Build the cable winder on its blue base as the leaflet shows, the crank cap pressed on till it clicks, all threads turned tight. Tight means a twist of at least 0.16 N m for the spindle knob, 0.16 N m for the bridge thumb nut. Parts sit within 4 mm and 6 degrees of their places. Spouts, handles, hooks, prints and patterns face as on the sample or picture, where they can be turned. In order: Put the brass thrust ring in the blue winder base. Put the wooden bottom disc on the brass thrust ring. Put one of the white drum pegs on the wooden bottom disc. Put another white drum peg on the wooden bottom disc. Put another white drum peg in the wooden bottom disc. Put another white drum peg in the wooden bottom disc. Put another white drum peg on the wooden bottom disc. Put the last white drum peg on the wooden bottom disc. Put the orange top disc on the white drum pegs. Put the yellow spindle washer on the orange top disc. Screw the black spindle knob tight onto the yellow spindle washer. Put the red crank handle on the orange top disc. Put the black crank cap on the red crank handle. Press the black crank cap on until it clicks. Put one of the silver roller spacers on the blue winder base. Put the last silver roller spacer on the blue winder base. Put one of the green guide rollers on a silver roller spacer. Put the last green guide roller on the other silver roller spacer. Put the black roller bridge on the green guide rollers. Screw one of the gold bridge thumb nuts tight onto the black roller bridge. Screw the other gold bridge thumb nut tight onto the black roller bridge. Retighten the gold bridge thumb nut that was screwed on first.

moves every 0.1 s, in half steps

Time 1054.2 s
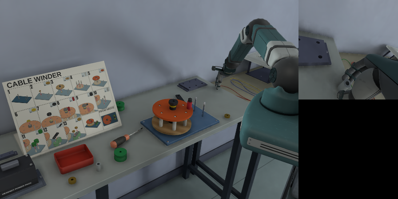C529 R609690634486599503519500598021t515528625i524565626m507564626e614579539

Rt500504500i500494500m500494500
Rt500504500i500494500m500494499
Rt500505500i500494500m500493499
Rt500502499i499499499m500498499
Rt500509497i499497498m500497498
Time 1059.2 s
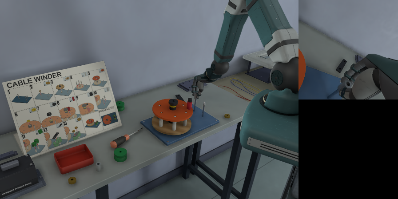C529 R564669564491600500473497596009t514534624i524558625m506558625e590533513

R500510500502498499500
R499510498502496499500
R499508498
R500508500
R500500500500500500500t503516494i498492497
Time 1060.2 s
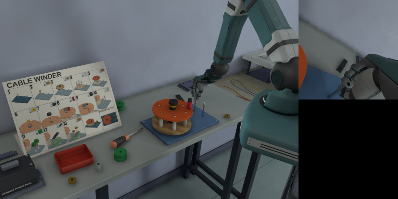C529 R564670564492600502471496596009t515534623i523558625m506557625e589534514

R500500500498502501500
R498502501
R497502500
R497500497
R500500497
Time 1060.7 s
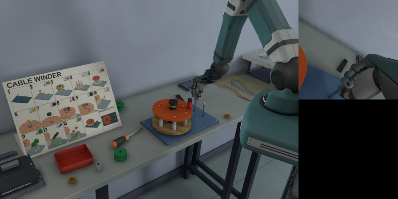C529 R564670564491600501472497596009t515534623i523558625m506557625e589534514

R502500496
R503500497
R503500500
R500500500
R499500498
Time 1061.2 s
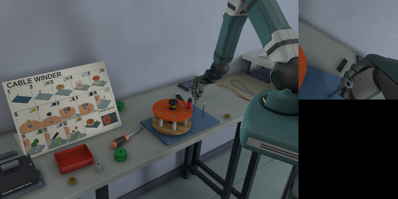C529 R564670564491600501472497596009t515534623i523558625m506557625e589534514

hold
hold
R499512498
R499526498
R499538498
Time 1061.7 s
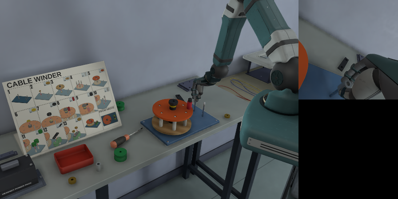C529 R564673564491600501472497596009t515534623i523558625m506557625e589536516

R499544498
R499548498
R499548498t501515495i499490497
R500540497
R500528497
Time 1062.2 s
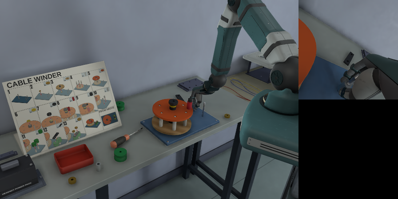C529 R564685564491600501472497596008t515534623i525558625m506557625e586546522

R500518500
R500512500
hold
hold
R500500497
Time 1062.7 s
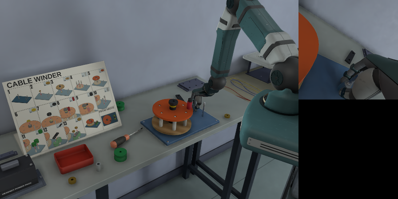C529 R564687564491600501472497596008t514534623i525557625m506557625e585549524

hold
Rt502512497i498494498m500493497
Rt501504499i499498499m500498499
Rt500499500i500501500m500501500
Rt500497500i500503500m500503500
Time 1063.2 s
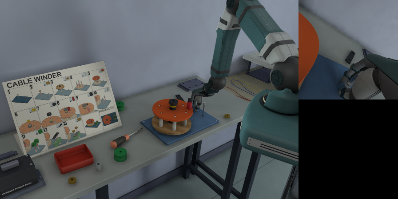C529 R564687564491600501472497596011t514533624i525559626m506559626e585549524

Rt500495500i500504500m500505500
R500500500t500493500i500508499m500509499
Rt500496501i499508500m500509500
Ri499504500m500504500
Rt501500500
Rt501500500
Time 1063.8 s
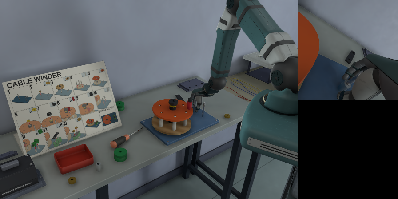C529 R564687564491600501472497596026t515527624i524567625m506568625e585549524

hold
hold
R497482500t500497500i500503500m500502500
R494460500500498500500
R485440497499494498500
R471430493500490497500
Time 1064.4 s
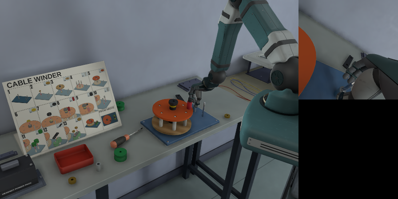C529 R562677563492600501470497595031t515524624i524570625m506570625e586542520

R448422489502486499500
R430422483500480497500
R414432476500476497500
R406446470502472496500
R399462462502470496500
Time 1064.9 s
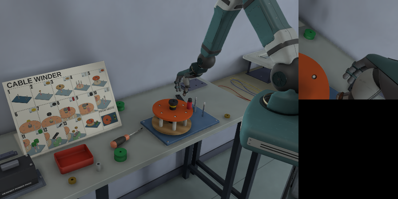C529 R542660558495600501450497587031t515524624i524570625m506570625e582529505

R397474456502470496500
R396486449500470497500
R395494445500470497500
R398498439503470497500
R403500433503470497500
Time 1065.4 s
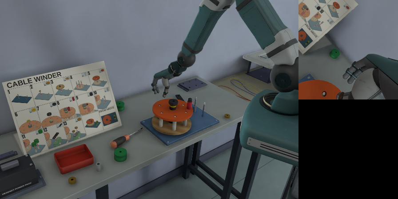C529 R516657544499600502428498569031t515524624i524570625m506570625e572528497

R406500427503470497500
R409500425503470497500
R411498421503472497500
R416498417502472499500
R420498413504472499500
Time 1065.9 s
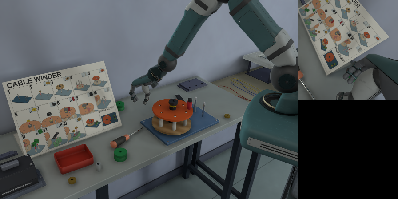C529 R493657524501600505412498547031t515524624i524570625m506570625e562531488

R423500410504472499500
R428500406503472497500
R434500404503472497500
R438500400503472500500
R441504397503472500500
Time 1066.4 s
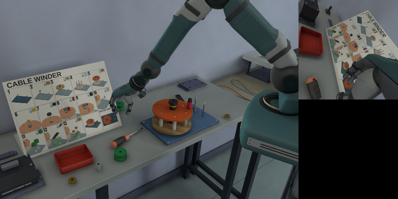C529 R475657500501600508403499522031t515524624i524570625m506570625e553533477

R446512396503474500500
R450516395503474500500
R456522396503474500500
R461530396503474500500
R466540398503476500500
